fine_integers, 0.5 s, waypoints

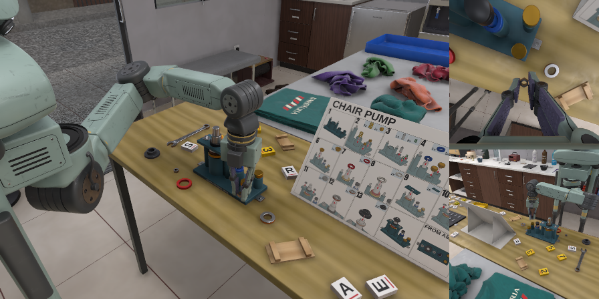R 560 -171 81, 0 0 -100, 36 -93 0, 15. Base. Camera 107 -588 598, 58 61 -54, 71 -70 -2
55965,-17148,8103,-30845,-5781,14,1547,0,0,0

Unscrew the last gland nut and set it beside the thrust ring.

54784,-18924,3800,-31428,-1014,45,1265,5,6,-1
